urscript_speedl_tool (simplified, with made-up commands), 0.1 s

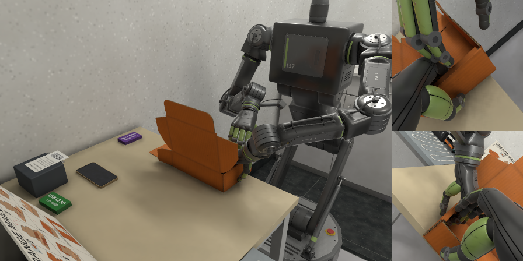R 153 522 892, -15 95 -28, -33 -32 -89, 66, tips 15 5 125, 21 87 126, 6 85 127, -12 88 122, -27 90 108. L 125 584 816, 0 100 0, 64 0 -77, 5, tips 17 -45 120, 21 -66 124, 4 -63 123, -12 -66 120, -27 -70 109. Base. Camera 1402, -1 44 90, 100 2 0

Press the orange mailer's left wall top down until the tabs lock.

right: speedl(in_tool([-0.192, -0.049, 0.008, 0.45, 0.02, -1.01]), a=5)
right: rq_move(75)
right: set_thumb([0.000, 0.000, 0.000])
right: set_index([0.000, 0.000, 0.000])
right: set_middle([0.000, 0.000, 0.000])
right: set_ring([0.000, 0.000, 0.000])
right: set_little([0.000, 0.000, 0.000])
left: speedl(in_tool([0.003, -0.007, 0.004, 0.00, 0.00, 0.00]), a=5)
left: rq_move(255)
left: set_thumb([0.000, 0.000, 0.000])
left: set_index([0.000, 0.000, 0.000])
left: set_middle([0.000, 0.000, 0.000])
left: set_ring([0.000, 0.000, 0.000])
left: set_little([0.000, 0.000, 0.000])
set_base([0.000, 0.000, 0.00])
